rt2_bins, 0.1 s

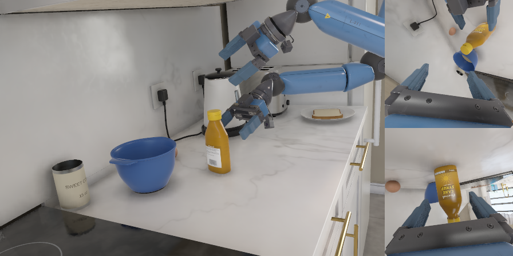R 669 -252 103, 82 38 -42, -42 91 0, 94. L 673 -203 290, 67 -47 -57, 10 82 -56, 94. Camera 1008 679 408, -23 -93 -28, -96 27 -11

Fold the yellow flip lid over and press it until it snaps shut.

0 116 123 135 128 128 128 0 127 129 128 128 128 128 0
